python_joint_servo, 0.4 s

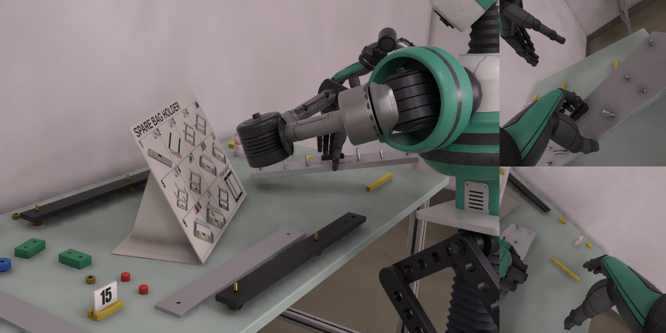R joints 68 42 -44 104 57 -84 22, 571 -150 192, 0 -1 -100, 92 39 0, 96, tips 15 -12 123, 21 106 124, 4 106 125, -13 107 122, -28 104 102. L joints 71 35 -72 115 52 -68 30, 460 -21 85, 0 1 -100, -69 72 1, 79, tips 17 -2 125, 21 -96 126, 4 -96 126, -12 -94 122, -28 -94 107. Torso joints 225. Base. Camera -693 1178 569, 75 -59 -30, -61 -79 4
right.servo_j([1.185, 0.738, -0.761, 1.809, 0.995, -1.464, 0.383])
right.gripper.move(0.096)
right.move_thumb(0.015, -0.012, 0.123)
right.move_index(0.021, 0.106, 0.124)
right.move_middle(0.004, 0.106, 0.125)
right.move_ring(-0.013, 0.107, 0.122)
right.move_little(-0.028, 0.104, 0.102)
left.servo_j([1.246, 0.618, -1.262, 2.005, 0.916, -1.188, 0.518])
left.gripper.move(0.079)
left.move_thumb(0.017, -0.002, 0.125)
left.move_index(0.021, -0.096, 0.126)
left.move_middle(0.004, -0.096, 0.126)
left.move_ring(-0.012, -0.094, 0.122)
left.move_little(-0.028, -0.094, 0.107)
torso.move(0.225)
base.move(0.000, 0.000, 0.000)

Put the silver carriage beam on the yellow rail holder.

right.servo_j([1.182, 0.740, -0.762, 1.813, 0.993, -1.462, 0.385])
left.servo_j([1.193, 0.357, -1.367, 2.183, 0.513, -1.735, 1.316])
left.gripper.move(0.064)
left.move_thumb(0.017, -0.043, 0.120)
left.move_index(0.021, -0.072, 0.126)
left.move_middle(0.004, -0.085, 0.125)
left.move_ring(-0.012, -0.091, 0.122)
left.move_little(-0.028, -0.094, 0.108)
torso.move(0.226)
